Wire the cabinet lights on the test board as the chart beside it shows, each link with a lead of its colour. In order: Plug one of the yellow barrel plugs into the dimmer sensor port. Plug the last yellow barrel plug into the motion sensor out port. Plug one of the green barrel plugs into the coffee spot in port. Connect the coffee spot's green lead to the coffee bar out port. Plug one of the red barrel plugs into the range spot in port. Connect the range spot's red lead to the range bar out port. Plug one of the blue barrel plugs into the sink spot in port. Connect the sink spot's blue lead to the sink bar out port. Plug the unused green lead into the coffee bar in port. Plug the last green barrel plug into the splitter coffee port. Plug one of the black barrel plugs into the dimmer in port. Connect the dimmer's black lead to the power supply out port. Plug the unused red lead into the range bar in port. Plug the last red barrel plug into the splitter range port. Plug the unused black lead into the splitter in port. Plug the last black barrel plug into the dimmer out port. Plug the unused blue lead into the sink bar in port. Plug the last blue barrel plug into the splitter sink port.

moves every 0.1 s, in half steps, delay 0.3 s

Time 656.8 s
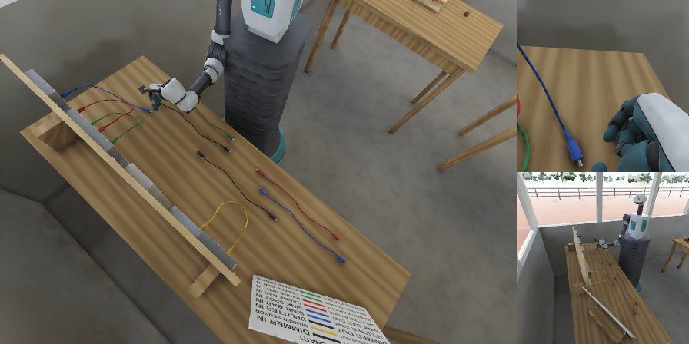C566 R406737425460590483460500592013t517527606i517567608m507544574r490541566l478539559e481706474

R498496504500482500500
R496496505501476502500
R493498504501470502500
R493496504498466501500
R493496504498464501500
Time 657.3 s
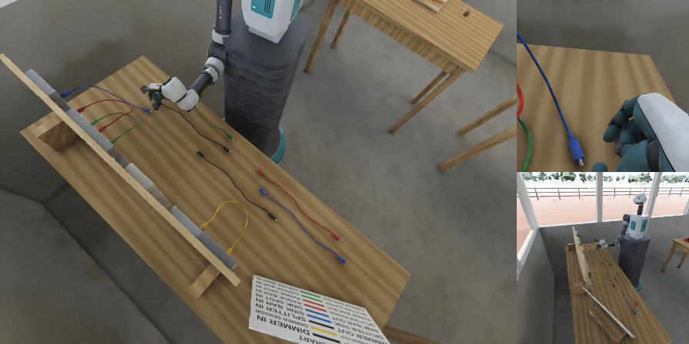C566 R405737425462590479452500587013t517527606i517567608m507544574r490541566l478539559e482707478

R491498505500462500500
R491498505500462500500
R491498505500464500500
R491498505500464500500
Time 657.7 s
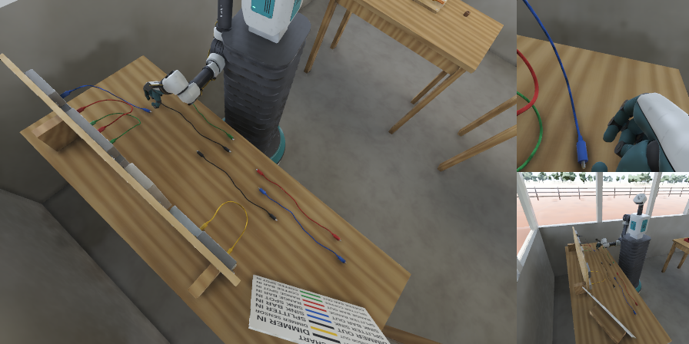C566 R404738426468590470431500572013t517527606i517567608m507544574r490541566l478539559e483709487

R491496505500464500500
R493496504500464500500
R492498502500464500500
R490498503500464500500
